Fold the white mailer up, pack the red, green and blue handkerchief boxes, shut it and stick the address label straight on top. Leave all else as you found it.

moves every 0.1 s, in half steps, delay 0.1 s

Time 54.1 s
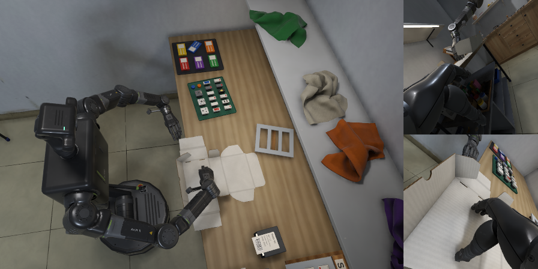C562 R519854370501600503483497598096t515487622i521606624m504606625r487607622l472603603e479786288 L473872448526581447465559573096t515510624i521397625m504397625r488396622l472398603e406797467

hold
hold
hold
hold
Rm501496502
hold
hold
Rm500496502
hold
hold
hold
hold
hold
hold
hold
hold
Rm500496501
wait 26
L507504473498500500500e495514489
L511506449496500498500t500498501r500501500e490526481
Rm500497502 L515498437496502498500t500499500i499500500m500501500e480524482
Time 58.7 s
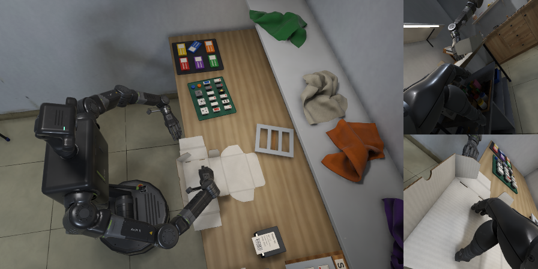C562 R519854370501600503483497598096t515487622i521606624m504606625r487607622l472603603e479785288 L473872447526581447465559572096t515510624i521397625m504397625r488396622l472398603e406797466

L513484451t500498501i500501500m500502500r500503500l500502501e474512497
L512470461502502502500t500496501m500501500r500502500e469502507
L509462467504502502500t500489502i500504501m500503500r500503500l500503501e467496511
L512462465506502499500t500478503i500509502m500506500e471492513
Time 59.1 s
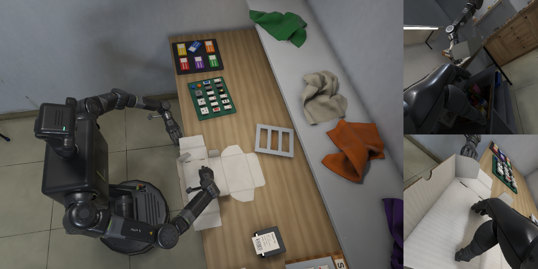C562 R519854370501600504483497598096t515487622i521606624m504606626r487607622l472603603e479785288 L475870437525580445466560572095t515508624i521399626m504398625r488399622l472399604e401800464

L512470461507504493500t500475502i500512502m500507500r500504500l500502501
L513478453509504489500t501467498i499517502m500509500
L515482449512506485500t502473495i499515501m500508500r500503500l500503502
L516486445512506483500t502480494i500513499m500508500r500503500
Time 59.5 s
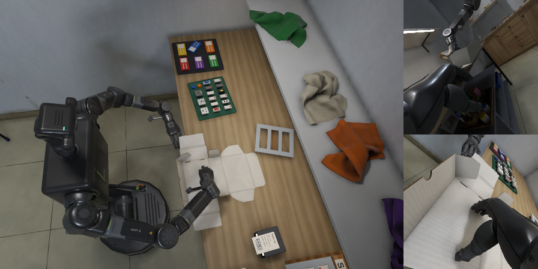C562 R519854370501600504483497598096t515488622i521606624m504606626r487607622l472603603e478785288 L477864429527581448470558575056t515479627i521412628m504406625r488403622l472402605e396799466

L517484448512508481500t499519499i501500497m500510500r500515499l500512503
L516472459516514480500t498531501i501491497m500502500r500511500l500507503
Rm501496501 L517458474518522478500t498515502i500503499m500512500r500519499l500511502
L520450480520526486500t499506500i500502500m500504500r500511499l499505500e528472521
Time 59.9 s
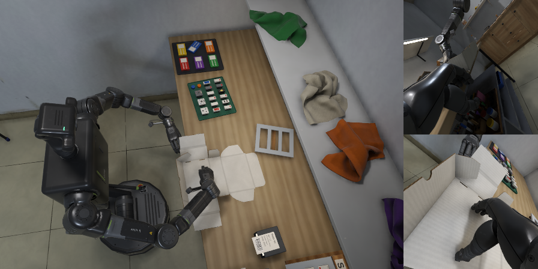C562 R519854370501600504483497598096t515488622i521606624m504607626r487607622l472603603e479785288 L481859420535582455484553583055t515486625i521417626m504415625r487417622l472411609e395798467

L525450476518526498500t500505500i500497500m500497500r500502499l500499500e544470521
L527452473517524508500t500508500r500493500e557470516
L529458469514520516500t500502500i500498500m500499500r500495500l500501500
L536462465512512523500t500501500i500499500m499498500r500493500l500500499
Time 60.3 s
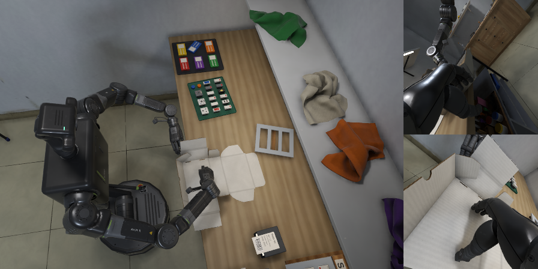C562 R519854370501600503483497598096t515487622i521606624m504606625r487607622l472603603e479786288 L484852416530586459498544590059t515490625i521416626m505417626r487423621l472411609e402794470

L538468464511504527500r500494501l500499499
Rt499505501 L534480463509498525500m499496500l500498500
Rm500497501 L528488463508496521500m499496500
L522494464504496517500
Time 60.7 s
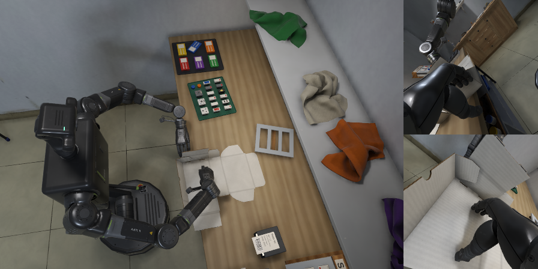C562 R519854370501600503483497598096t515487622i521606624m504606625r487607622l472603603e479785288 L490846410515592465497536593059t515491625i521415626m504418625r487415622l472411609e414791468

L517494468505496515500m499495500l500501500
L512496477
L505498490m499494500
L491504513497502492500m500494500
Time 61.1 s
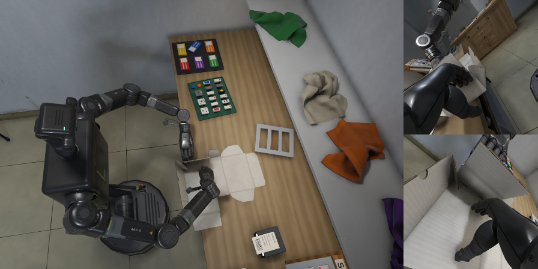C562 R519854370501600503483497598096t515487622i521606624m504606625r487607622l472603603e479785288 L493845404506594468491533594060t515491625i521415626m504417625r487415622l473413609e420791465

L477510532494502481500t500502500i500498500m500492500r500498500l500498500
L463520548491500473500m500493500l500499500
L456526554487496471500t500504500i500497500m500494500r500496500l500497500
Rm500496502 L453530549488492477500e422504520
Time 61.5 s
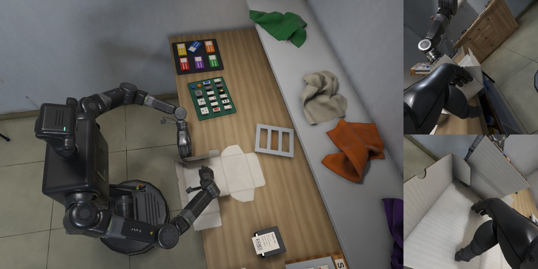C562 R519854370501600503483497598096t515487622i521606624m504607625r487607622l472603603e479785288 L490846409515592464495537593065t515492625i521414626m503410625r487414622l472411609e413792468

L450526539491486487500t500500499i500500499m501501500r500500499l500499500e427496521
L445508526495484508500t500497500i500501500m501501500l500501500
L440490516501484526500t501487500i500506500m500504500r500502500l500501500
R497514494 L445472506506486535500t502475497i500513499m500509499
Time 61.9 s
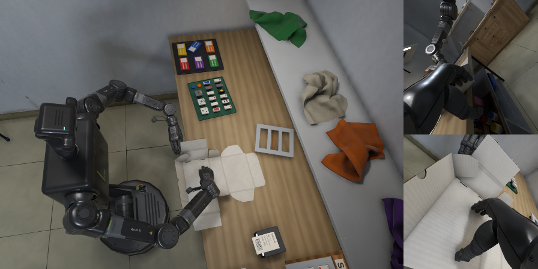C562 R519854370501600503483497598096t515487622i521606624m504607625r487607622l472603603e479785288 L480851417527588460491544590067t515493624i521413625m504409625r487413621l473411609e399791472

R495502489 L452460497513488533500t500502500i500501500m500502500l500501500
R491458475m500496501 L474436479521492526500t499507500i500497500m500502500r500501500
R486410458498502502500 L498416466528496519500t499515501i500493501
R479382446500506500500t501498500m500500499 L517410450529500513500i500497500
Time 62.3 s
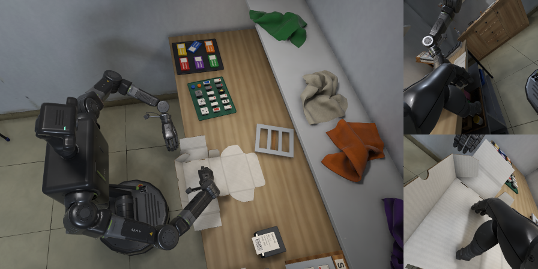C562 R518852368500600502482498598096t514491623i521606624m504604626r487607622l472603603e479785286 L470844418510595469476532591055t515486625i521418625m504413625r487414622l473412609e394781479

R465398434500512500500t501496500m500503499e494450401 L530422445527500511500t500504500i500498500r500499500l500499500
R444430424500520500500e475460387 L544442440523500508500t500502500i500498500m500499500
R426458414500528500500e454468377 L558460442517500506500t500503500i500497500m500498500r500498500l500498500
R409484406502534502500e433478370 L569482439512502503500t500502500i500498500
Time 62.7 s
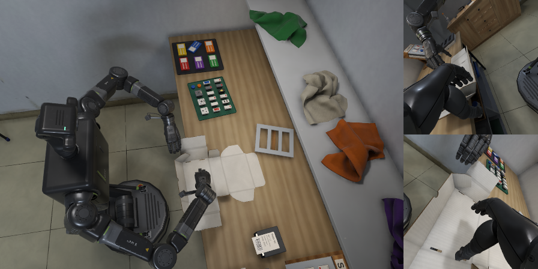C562 R510832354501600502493498600096t515488623i521606624m504606625r487607622l472603603e475774260 L477828407503599489474511596064t515492625i521414626m504414625r487413622l473411609e410778478

R400492401502538500500 L577492438t500503500i500498500m500498500r500498500l500498499
R394500401504540500500 L579500438506502501500r500498500
R394500401504542500500 L579502438t500502500i500498500m500498500r500497500l500498499e591512439
R399504403502540502500 L577504440506502501500r500498500
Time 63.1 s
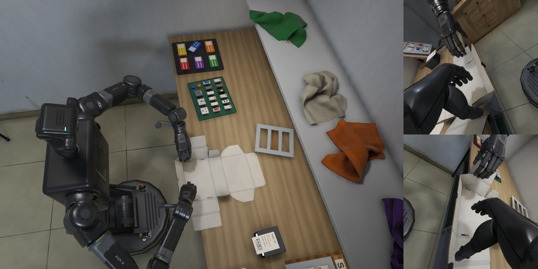C562 R494830337502600503515497599096t515488623i521606624m504606625r487607622l472603603e462771241 L490827397501600493475507597069t515495625i521412626m504412625r487411622l473411609e424782470

R407510410502538502500 L574510445t500502500i500498500m500498500r500498500l499495498
R423530426502532502500 L565522452504502500500
R442550442502526500500 L554540461t500503500i500498500m500498501r500498500l499495498
R470576463500516500500 L539560472m500498501
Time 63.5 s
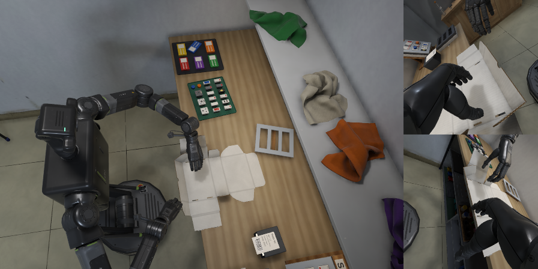C562 R476833320503600505540495591096t515488623i521606624m504606625r487607622l472603603e442763225 L505829386500600497476503597072t515497625i521410626m504410625r487409622l474411609e440783457

R490596481500508500500 L530576483500500498500t500502500i500498500m500498500r500498500l499495498
R509614495498504500500 L521590490i500498500l499495498
R514614503 L515590493
R512578505 L506562497
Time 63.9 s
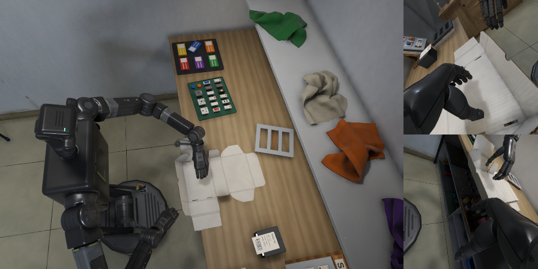C562 R472851314503600505547494588096t515488623i521606624m504606625r487607622l472603603e438768225 L512843381500600497477503597077t515499625i521407626m504407625r487407622l473409609e444788447

R504532502500500500500
hold
hold
L498498502
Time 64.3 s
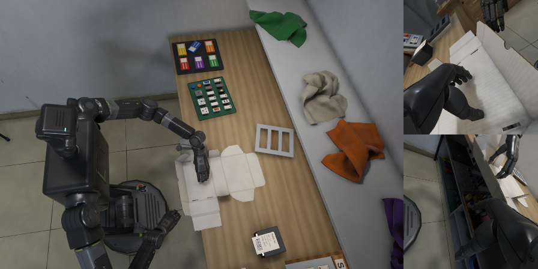C562 R474861315503600505548495588096t515488623i521606624m504606625r487607622l472603603e439775228 L513851380500600497476503597078t515499625i521407626m504407625r487407622l473408608e444791443

hold
hold
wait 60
L498500502
L498510504502500500500
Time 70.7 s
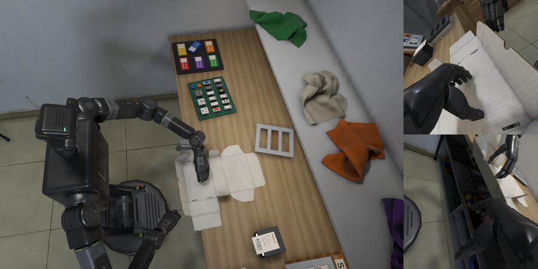C562 R474861315503600505548495588096t515488623i521606624m504606625r487607622l472603603e439775228 L513851380500600497476503597078t515499625i521407626m504407625r487407622l473408608e444791443

R500498502 L495520506
R510496505 L495524506
R519494506500498500500t500501500i500499500 L497520506
R538486502500492500500
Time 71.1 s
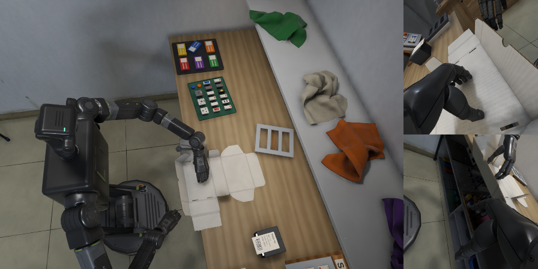C562 R475861315503600505548495588096t515488623i521606624m504606625r487607622l472603603e439775228 L512853380500600498476502597079t515501624i521407626m504407625r487407622l473408608e444792443

R551478495500484500500i500499501m500499500r500498500l499500500
R559470492498480500500l499500500
R559468494498478500500t500501501i500498501m500498500r500498500l500499500
R556466502500476500500m500498500l500501500 Lt500498500m500499501
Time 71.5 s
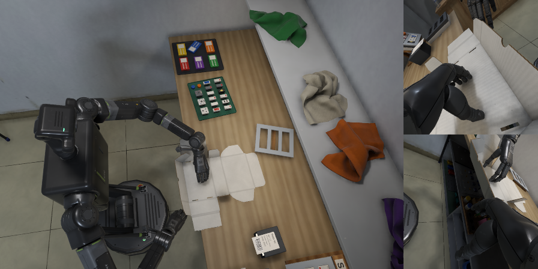C562 R484857313503600504538495592096t515489623i521605624m504605625r487605622l472602604e447769229 L513853380500600499476501597079t515501624i521407626m504407625r487407622l473408608e444792442

R555464512500476500500t500502501i500498501m500497500r500498500l500501500e548466521
R552464523500474500500m500498500e545482527
R549466535500474500500t500503501i500497501m500498500r500498500l500499500e543494531 Lt500498500
R544470543500470502500t500505501i500499500m500499500
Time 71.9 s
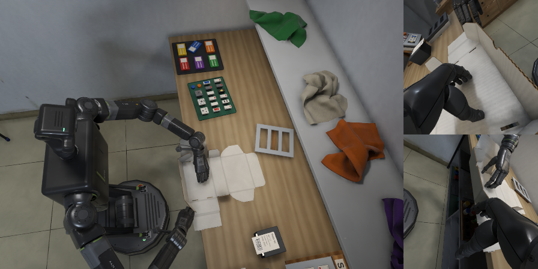C562 R496850317502600505520495598096t515491624i521602626m504602625r487602622l472600605e458763234 L513853380501600499476502597079t515501624i521407626m504407625r487407622l473408608e444792442

R539474546500466502500t500512502i500496501m500498500r500498500l500499500 Lt500497500
R533478554500460500500t500523503i500491502m500496500
R526484557500458500500t500525502i500490502m500495501r500497500l499501500 Lm499499501
R518490558500458500500t501532498i500486501m500492500 Lt500497501
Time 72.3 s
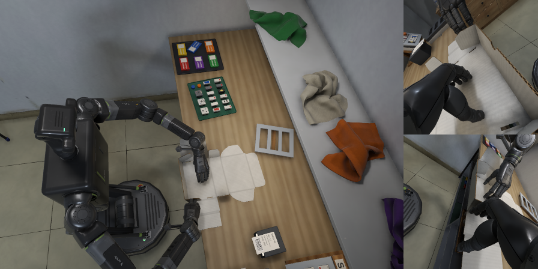C562 R503846326500600505494495600065t515512627i520590628m504595626r488599622l473596607e466766243 L513853381501600498476502597079t515500624i521407626m505407625r487407622l473408608e444792443

R510496555500460500500t501520497i500492500r500497500
R501500546500468500500t501513496i500494499m500494499
R497504534500480500500t499479499i501505496m500494499r500488500l500492503
Rt499471500i501514496m500501499r500494500l501495502 Lt499497501
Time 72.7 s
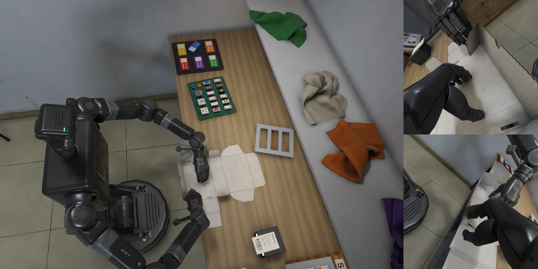C562 R504845334499600505474495596034t516533624i520576629m504587625r488596622l472597606e472769251 L513853381501600498477502597079t515500624i521407626m504407625r487407622l473408608e444792442

R498500500498502500500t499468500i501525495m500509500r500502500l500501499 L495520506
R497492470500522500500i501522496m500510500l500505498 Lm498499500
R496486441502540500500t500498499i501509497m500501500r500499500l500498501e459472433 Lt499498500i500499500m499500500
R499494409510540501500t500498500i500506498m500502500r500501500l500501500e436478417 L495520508t500494500i500502500m500501500
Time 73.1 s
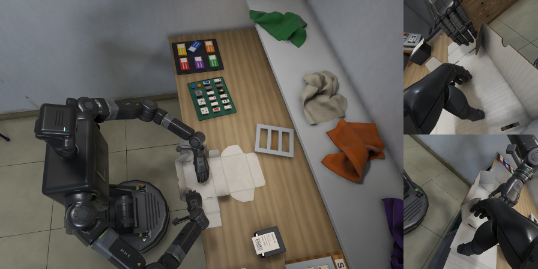C562 R503845332499600505480495598082t515499624i521598624m504594625r488595622l472597606e472769251 L513853380500600499477501597079t515500625i521407626m504407625r487407622l473408608e444792442

R503508390518532502500t500497500i500505500m500503500r500503500l500502499e424494420 Lt500489500i499505500m500503500
R507530376528518503500t500491500i500505501m500509500r500509500l500507497e418518433 Lt500485500i499507500m500504500
R509544370534510502500t500499500i500495502m500501500r500502499l500502499e426532454 Lt500488501i500504500m500504500
R512556367538506500500t500496500i500498502m500504500r500504499l500505498e438546476 Lt500491501i500502500m500503500
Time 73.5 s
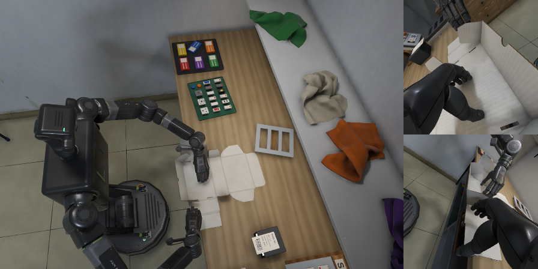C562 R504847311500598519499481598092t515494624i521604624m504599625r487600622l472598606e458767236 L513853381501600499476501597076t515499624i521410626m504407625r487407622l473408608e444792442

R511560374538506498500m500503500e450564497 Lt500494501i500500501m500501501
R509566396538504498500t500495499i500503500m500505500r500505500l500505498e467586525 Lt500496500i500499500
R506568424534504498500m500503500e487596551 Lt500497501i500498500m500499501
R502566460530502499500m500502500e505592571 Lt500498500m500499500
